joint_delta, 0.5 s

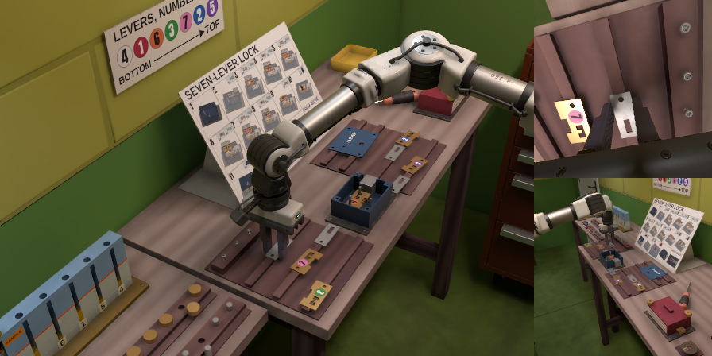R joints 3 101 -108 82 -75 74 158, 717 339 12, -2 0 -100, 99 11 -2, 25. Torso joints 660. Base. Camera 107 1068 882, 52 -61 -59, -78 -63 -4

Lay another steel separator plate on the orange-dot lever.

R515526519514519520498475
